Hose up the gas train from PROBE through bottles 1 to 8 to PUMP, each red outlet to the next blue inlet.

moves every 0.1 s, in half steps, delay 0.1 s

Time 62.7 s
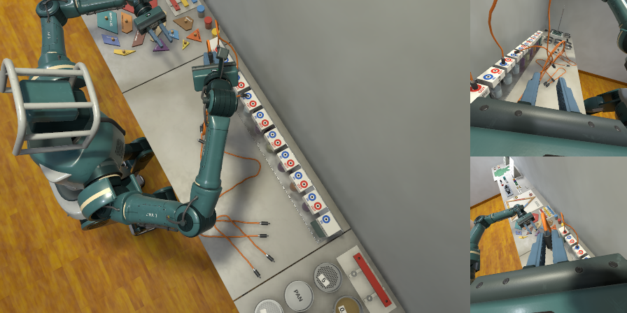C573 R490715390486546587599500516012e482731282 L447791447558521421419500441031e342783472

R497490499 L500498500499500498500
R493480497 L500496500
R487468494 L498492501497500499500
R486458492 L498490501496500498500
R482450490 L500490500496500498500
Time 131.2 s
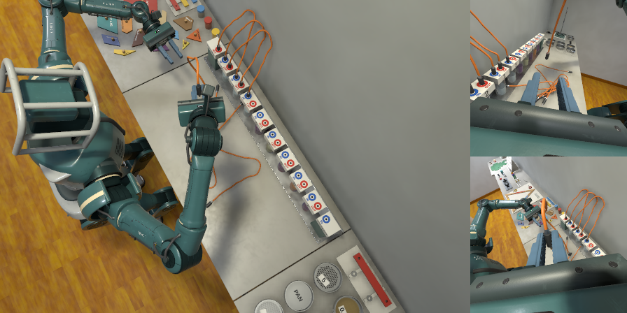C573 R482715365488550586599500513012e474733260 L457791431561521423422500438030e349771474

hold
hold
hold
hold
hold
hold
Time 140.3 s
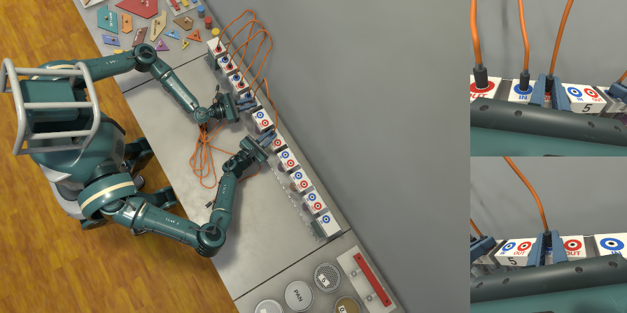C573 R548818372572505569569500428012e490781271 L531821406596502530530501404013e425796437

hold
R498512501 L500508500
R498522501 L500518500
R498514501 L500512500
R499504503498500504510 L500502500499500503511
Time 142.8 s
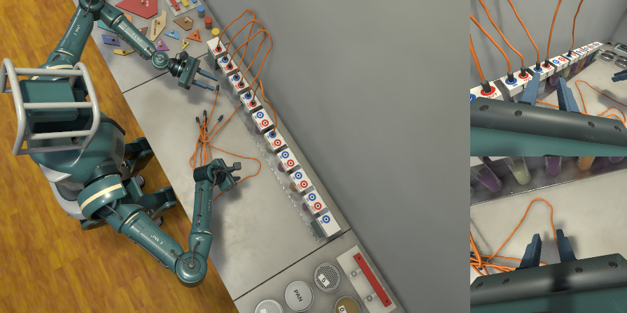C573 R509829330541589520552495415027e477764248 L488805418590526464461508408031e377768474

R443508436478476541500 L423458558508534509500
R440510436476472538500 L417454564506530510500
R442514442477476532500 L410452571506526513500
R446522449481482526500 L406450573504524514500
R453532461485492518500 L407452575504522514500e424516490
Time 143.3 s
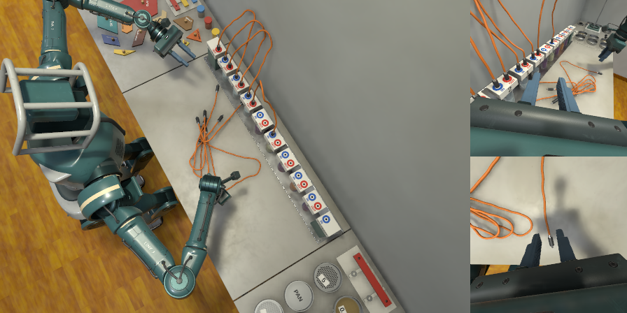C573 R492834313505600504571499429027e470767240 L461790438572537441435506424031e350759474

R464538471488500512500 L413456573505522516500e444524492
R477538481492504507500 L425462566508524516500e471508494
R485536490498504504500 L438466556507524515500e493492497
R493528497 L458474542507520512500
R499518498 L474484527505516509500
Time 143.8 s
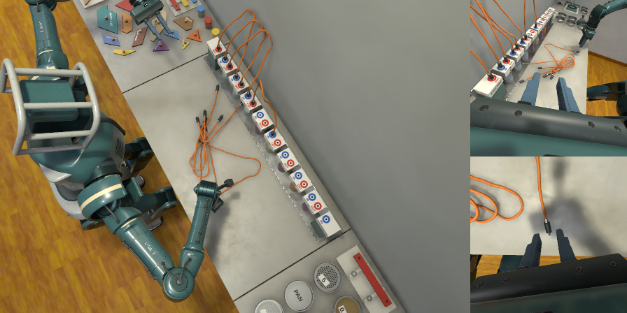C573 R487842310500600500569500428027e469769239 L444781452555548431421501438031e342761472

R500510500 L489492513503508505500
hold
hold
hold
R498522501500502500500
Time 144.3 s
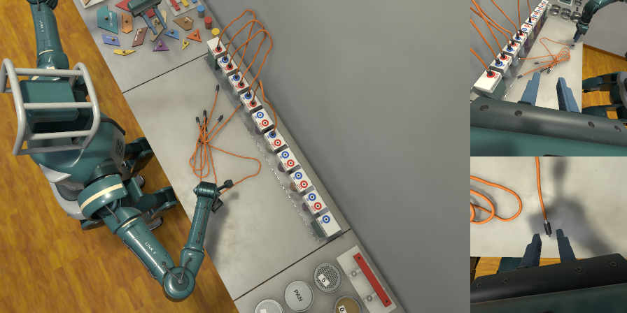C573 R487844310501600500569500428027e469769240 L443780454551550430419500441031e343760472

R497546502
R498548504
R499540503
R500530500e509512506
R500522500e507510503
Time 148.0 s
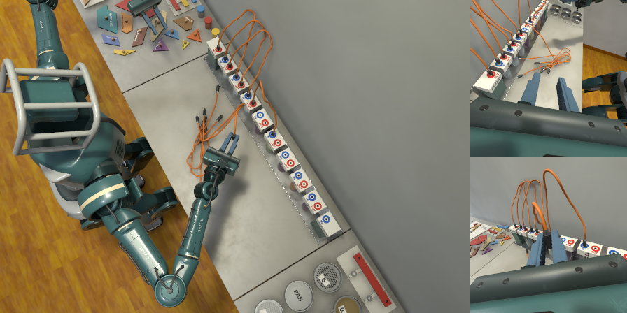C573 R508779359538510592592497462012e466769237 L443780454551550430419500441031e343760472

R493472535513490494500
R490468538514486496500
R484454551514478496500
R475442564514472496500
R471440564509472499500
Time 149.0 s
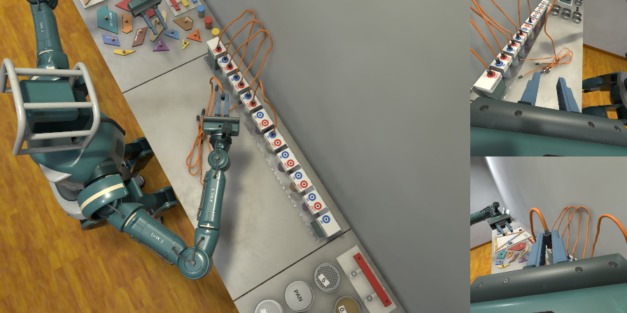C573 R498756384501500600600500499012e482757257 L443780454551550430419500441031e343760472

R476454526479484503500
R474446527473484502500
R475432529467482499500
R474418527460482496500
R478414525465488493500
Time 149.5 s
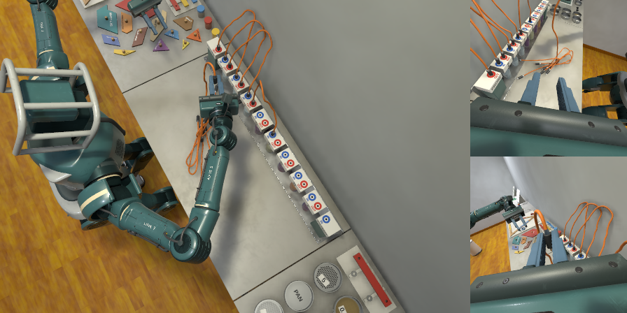C573 R490738392483530594598503517012e476728271 L443780454551550430419500441031e343760472

R484420519476492491500
R491434512487494494500
R496452509495498496500
R499476505501500497500
R501492502
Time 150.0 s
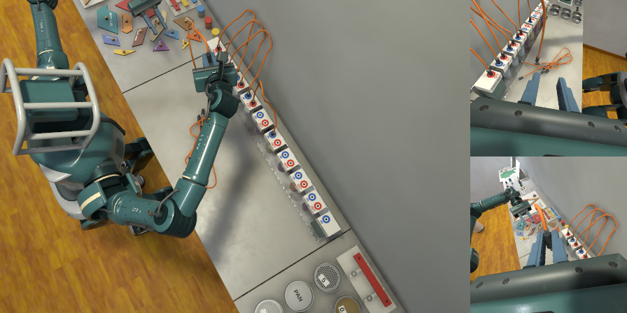C573 R488723395481542589598500521012e470717280 L443780454551550430419500441031e343760472

hold
hold
hold
hold
hold
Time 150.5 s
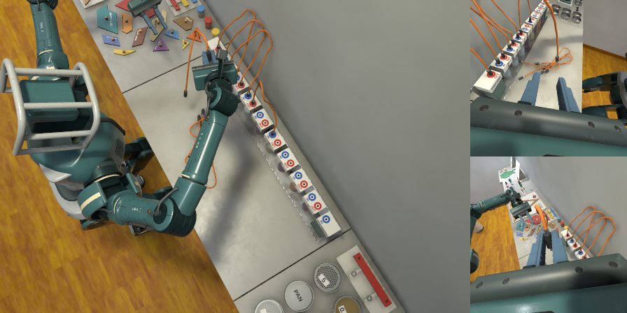C573 R488723395481542589598500521012e471717280 L443780454551550430419500441031e343760472

hold
hold
B500498500
B500494500
B500491500
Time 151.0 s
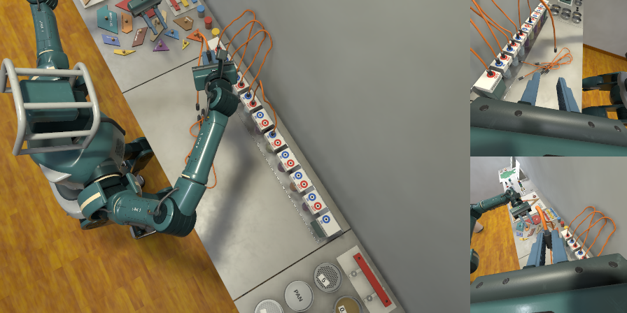C573 R489723395481542589598500521012e471717279 L443780453551550430419500441031e343760471

B500488500
B500485500
B501481500
B501479500
B501476500
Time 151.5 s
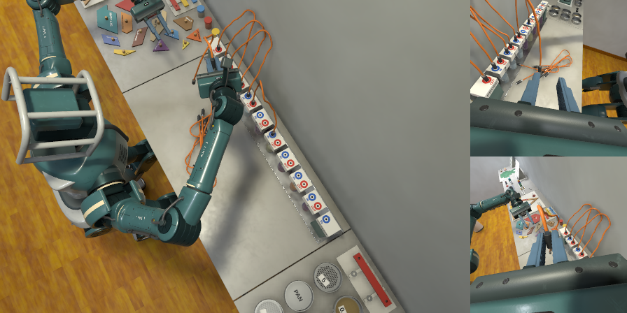C573 R493723387481542589598500521012e476717271 L448780445551550430419500441031e348760464

B501474500
B501472500
B501470500
B501468500
B501466500
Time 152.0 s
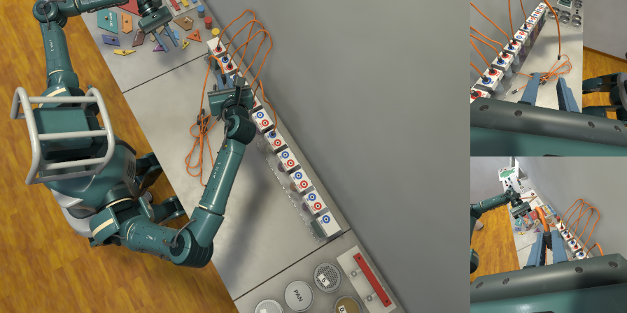C573 R501723373481542589598500521012e484717258 L456780431551550430419500441031e356760450

B501464500
B501463500
B501463500
B502462500
B502462500
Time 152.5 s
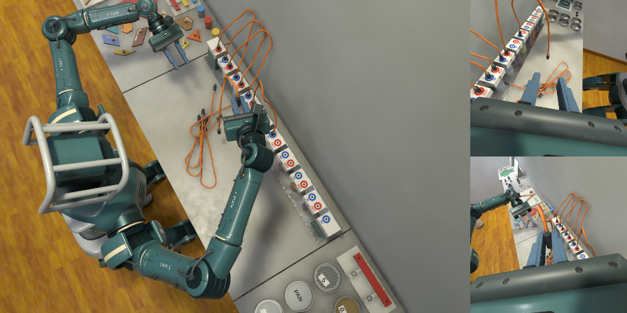C573 R511723357481542589598500521012e494717240 L466780415551550430419500441031e367760432

B501462500
B501462500
B501463500
B501463500
B501465500
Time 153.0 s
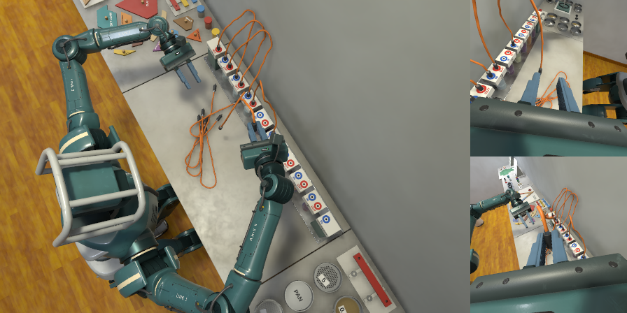C573 R523723337481542589598500521012e505717222 L478780395551550430419500441031e377760414

B502466500
B502468500
B501469500
B501471500
B501474500
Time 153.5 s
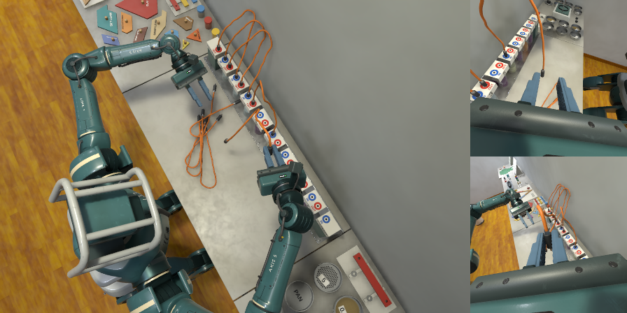C573 R531723323481542589598500521012e514717206 L486780381551550430419500441031e387760398

B501476500
B500478500
B500481500
B501485500
B501488500
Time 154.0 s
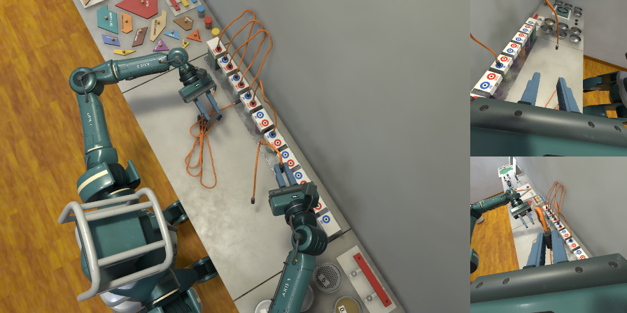C573 R538723311481542589598500521012e520717197 L493780370551550430419500441031e392760389

B500490500
B500493500
hold
hold
hold
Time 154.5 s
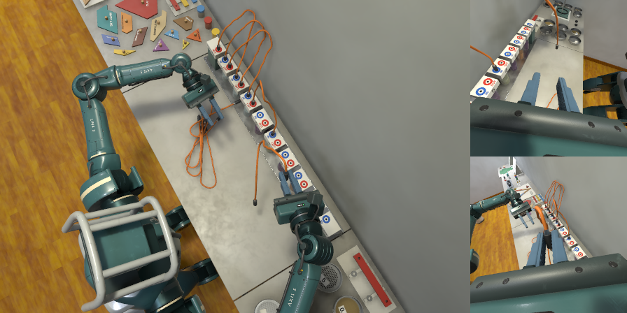C573 R539723309481542589598500521012e522717194 L494780367551550430419500441031e394760386

hold
hold
hold
hold
hold
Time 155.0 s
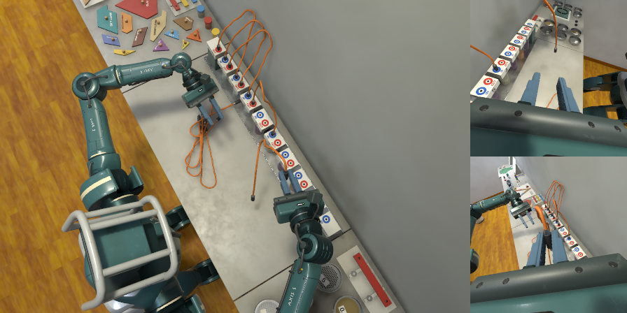C573 R539723309481542589598500521012e522717194 L494780367551550430419500441031e394760386

hold
hold
hold
hold
hold
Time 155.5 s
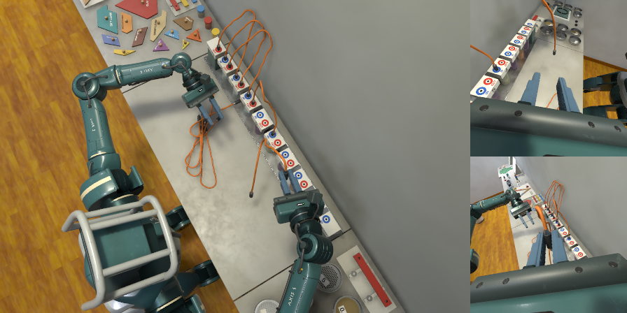C573 R539723309481542589598500521012e522717194 L494780367551550430419500441031e394760386

hold
hold
hold
hold
hold
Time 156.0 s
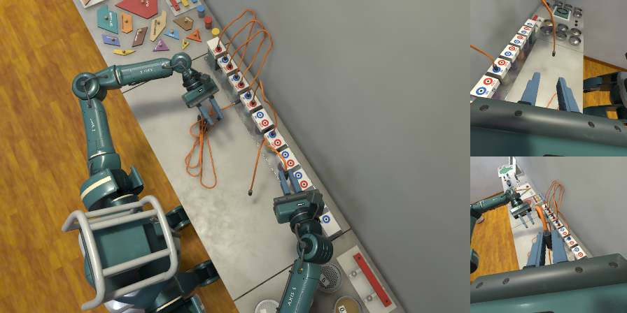C573 R539723309481542589598500521012e522717194 L494780367551550430419500441031e394760386

hold
hold
hold
hold
hold
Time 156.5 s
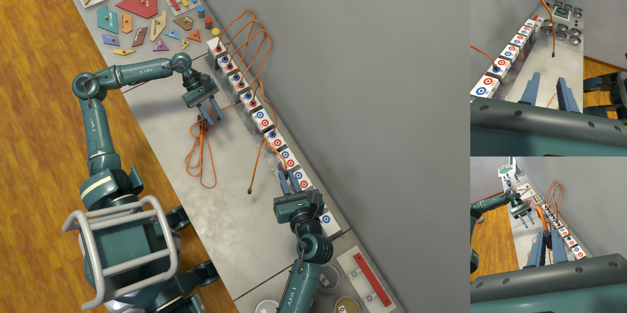C573 R539723309481542589598500521012e522717194 L494780367551550430419500441031e394760386

hold
hold
hold
hold
hold
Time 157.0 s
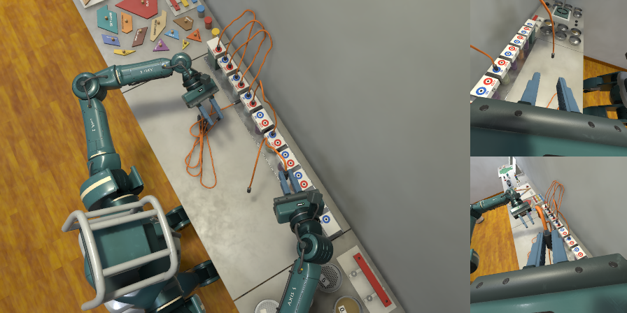C573 R539723309481542589598500521012e522717194 L494780367551550430419500441031e394760386

hold
hold
hold
hold
hold
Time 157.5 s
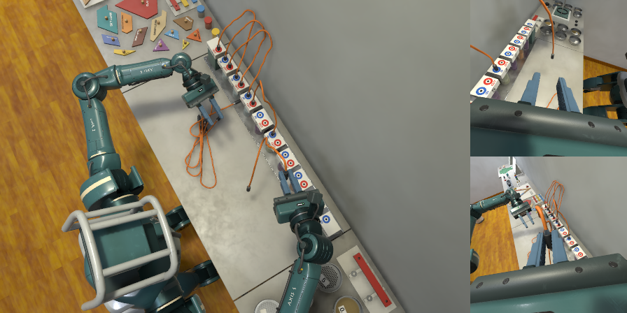C573 R539723309481542589598500521012e522717194 L494780367551550430419500441031e394760386

hold
hold
hold
hold
hold
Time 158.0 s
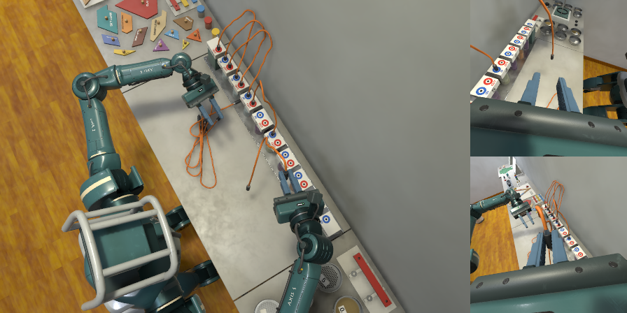C573 R539723309481542589598500521012e522717194 L494780367551550430419500441031e394760386

hold
hold
hold
hold
hold
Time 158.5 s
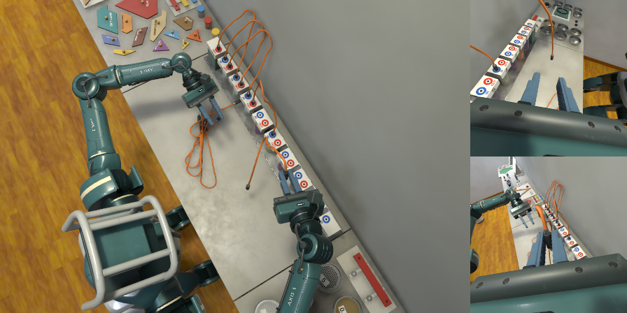C573 R539723309481542589598500521012e522717194 L494780367551550430419500441031e394760386

hold
hold
hold
hold
hold
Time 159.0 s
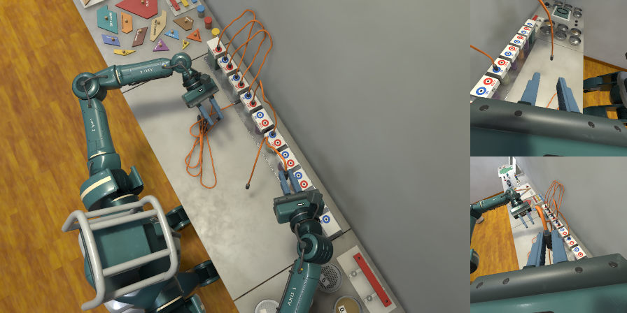C573 R539723309481542589598500521012e522717194 L494780367551550430419500441031e394760386

hold
L506516487493500497500
L512534474483500491500
L522554459474498488500
L530568445467498485500
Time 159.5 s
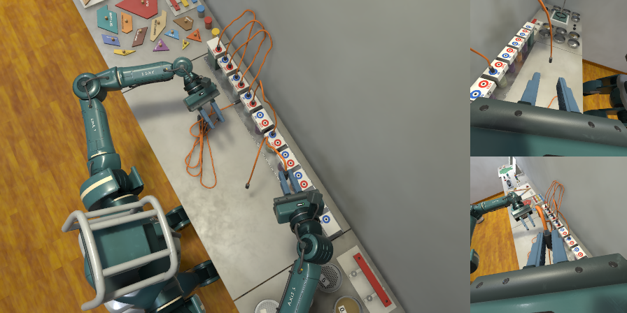C573 R539723309481542589598500521012e522717194 L496785363553541426419498441031e394763386

L532576436466496483500
L533578435466496483500
L536574436468496486500
L536570436471496487500e562532509
L538560435475496489500
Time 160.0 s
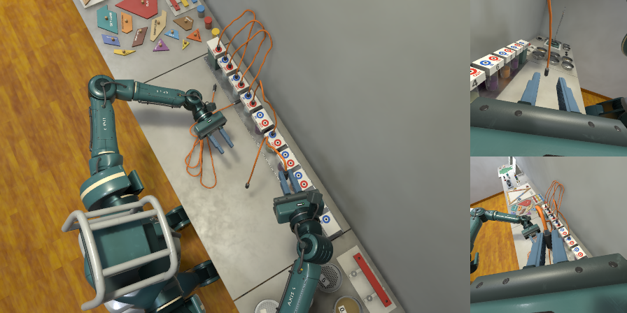C573 R539723309481542589598500521012e522717194 L506808344560506420421490440031e406771389

L539550437479496492500
L534534444487496494500
L527518460493498497500
L515504479
hold
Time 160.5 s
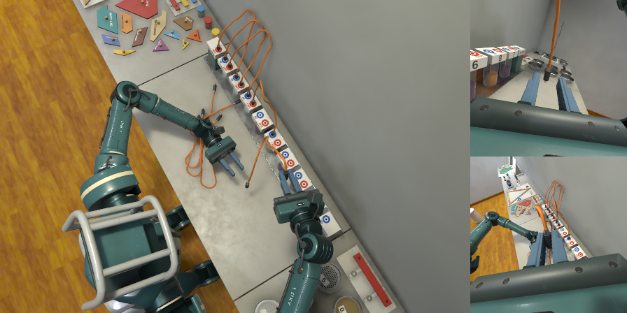C573 R539723309481542589598500521012e522717194 L514816331561494421421487440031e418780389

hold
hold
hold
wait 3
L506508491499500498500
L512516481496500498500
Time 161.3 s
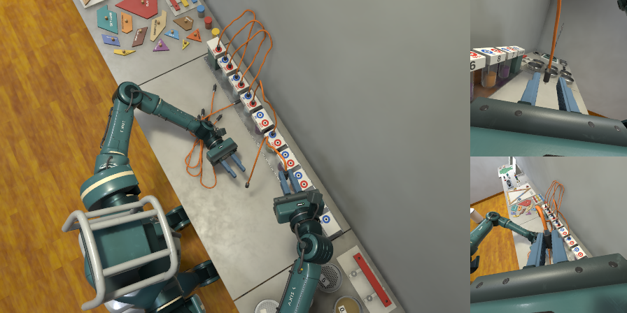C573 R539723309481542589598500521012e522717194 L515817330561494421421487440031e419781389

L518514475496500498500
L520508471e527510495
L522502470e527506495
L522500470e529506494
L518498475
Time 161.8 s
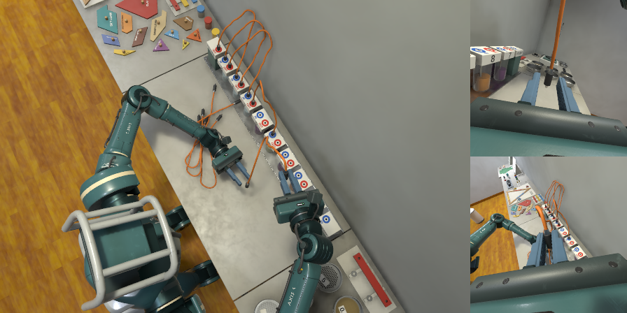C573 R539723309481542589598500521012e522717194 L521819322561492421421487440031e427784387

L513498483
L508498490
L504498495
hold
hold
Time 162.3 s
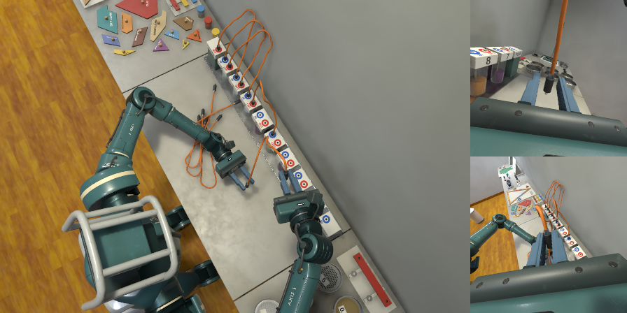C573 R539723309481542589598500521012e522717194 L523818320561492421421487440031e429785387

L500500500500500500470
hold
hold
hold
hold
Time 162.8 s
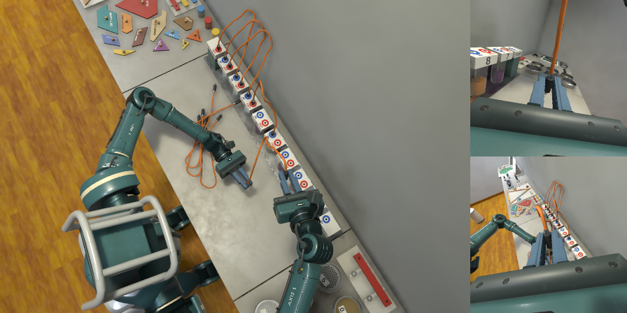C573 R539723309481542589598500521012e522717194 L523818320561492421421487440012e429785387

hold
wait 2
R500516512503500501500 L502496511504496502500
R501536525507502500500 L504490526508492505500
R504558542511504503500 L505484546513484511500
R504576553515504502500 L505480562518476515500
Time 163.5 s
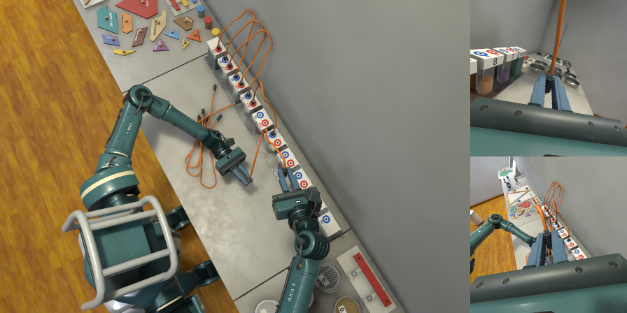C573 R540730315482538591598500519012e525721195 L524816326567499426426488434012e424781388

R501594560518508503500 L504476572523468519500
R500604563521512504500 L505476579524462521500
R497606565522516501500 L504478584522454522500
R498608562521520499500 L502480585519448524500
R497604558520524498500 L502482585515446521500
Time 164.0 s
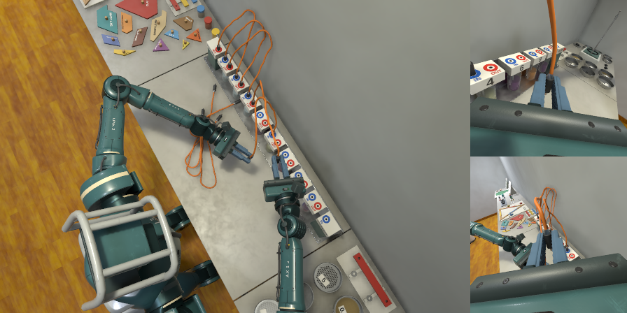C573 R540761334496518598600498504012e539738205 L524809350588530464465493407012e408769389

R498602555520530498500 L504486584512446516500
R503598555519534496500e527586572 L504490584508448509500
R508592551517538494500e518592580 L506492583507450500500
R514584550514540496500 L510496583507456489500
R518578550512542497500 L514498578506464480500e501546497
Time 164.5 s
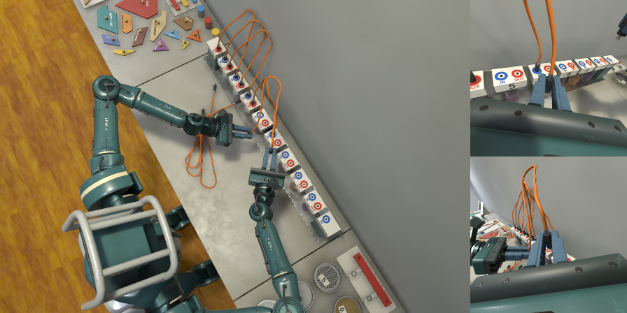C573 R541785347526504596596496474012e544761225 L526807371594533506507499400012e404772389

R523572547511542498500 L516500572506470475500e508546498
R526566543509540499500 L519504566508476474500e512546497
R529562541507540500500 L523510558508482474500e521544497
R533562539505540501500 L529518552508486474500
R533556536502534503500 L529522541506492480500
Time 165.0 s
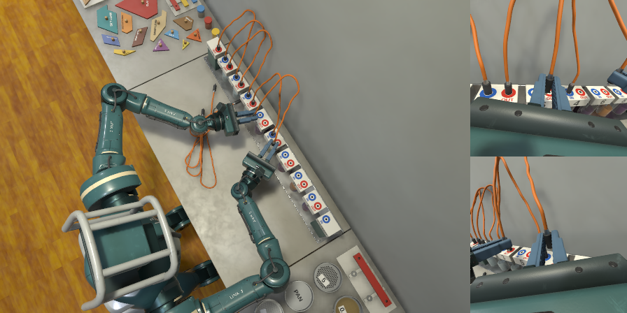C573 R549805360563496577577499437012e536779250 L533810390596507529529501404012e408785388

R532548530499528505500 L528524527503496486500
R525534522496520505500 L522520517500498493500
R518522515497512502500 L515516510
R510512505498506501500 L508508502
hold
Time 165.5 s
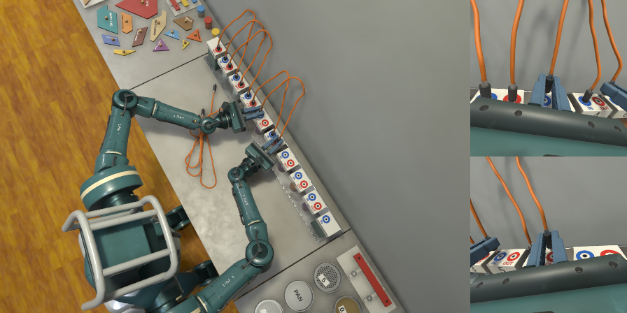C573 R554813365573499568568500427012e528787259 L537815393595503530530500404012e414791387

hold
L500500500499500498500
hold
hold
hold
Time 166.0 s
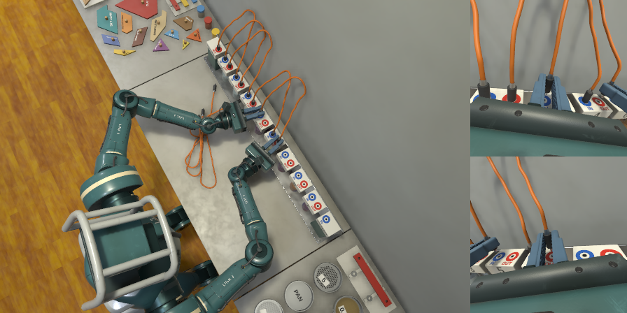C573 R554812365573500568568500427012e528787259 L537814393595502530530500405012e414791387

hold
hold
R500506500 L500506500
R500512500 L498512501
R498514501 L498514501
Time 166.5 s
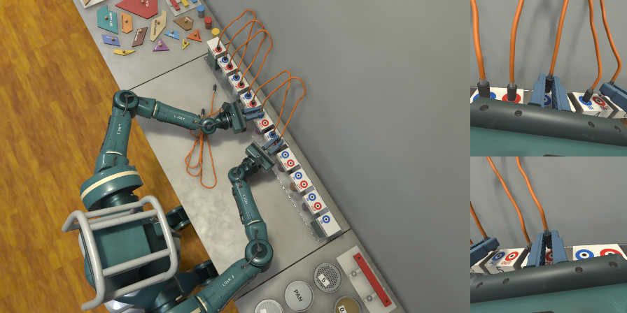C573 R554814365573499568568500427012e528787259 L537816393595502530530500404012e414792387

R498514501 L500514500
R500516500 L502514499
R500516500 L500518500
R500520500 L500522500
R500526500 L500528500
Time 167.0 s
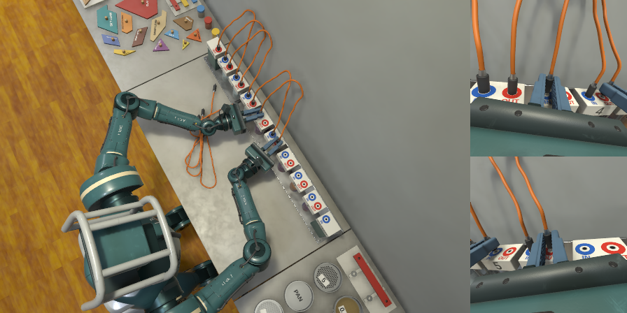C573 R554817365573498568568500427012e526790260 L537818393595500530530500405012e414794386

R500534500 L500534500
R500538500 L501540502498500504500
R500538500 L501544502
R500538500 L501540502
hold
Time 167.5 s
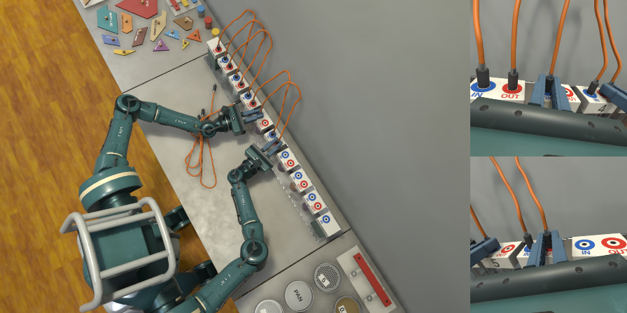C573 R554818365573495568568500427012e525792261 L537820393595498530530500405013e415796385

R500536500 L501536502
R500524500 L501526502
R500512500 L501514502
R500504500 L500504500
R500496500 L500496500
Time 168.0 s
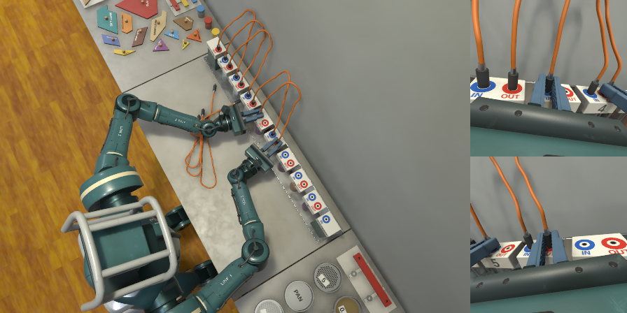C573 R554818365573498568568500427012e526791260 L537820393595501530530500405012e414795386

R500494500 L500494500
hold
hold
hold
hold
